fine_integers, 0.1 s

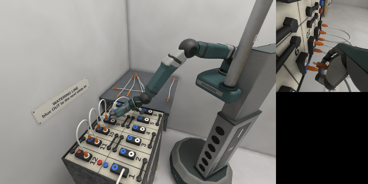R 215 760 925, 64 57 -52, -57 80 18, 1, tips 17 35 105, 19 57 107, 6 45 63. Base. Camera -408 858 1479, 77 -35 -54, -42 -91 -1
21518,76007,92489,-5578,20922,5552,81,1700,3520,10507,1897,5699,10741,621,4502,6255,0,0,0

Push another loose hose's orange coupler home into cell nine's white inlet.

21396,76166,91768,-6072,20961,4959,0,2128,5549,9295,2381,3419,8775,616,4506,6336,-5,0,1
